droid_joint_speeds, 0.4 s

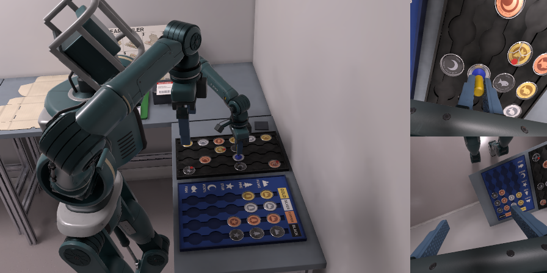R joints 157 36 -112 101 -36 102 -120, 318 -152 517, 0 0 -100, 0 100 0, 110. L joints 80 62 -106 100 -100 67 -122, 431 330 50, 0 1 -100, -29 96 1, 15. Torso joints 456. Base. Camera 437 -905 1059, -9 79 -61, 100 8 -4

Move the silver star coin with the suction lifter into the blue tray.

[0.00, 0.00, 0.00, 0.00, 0.00, 0.00, 0.00, 0.00, 0.05, 0.03, 0.03, 0.05, 0.02, 0.07, 0.01, 1.00, 0.000, 0.000, 0.000, 0.000]
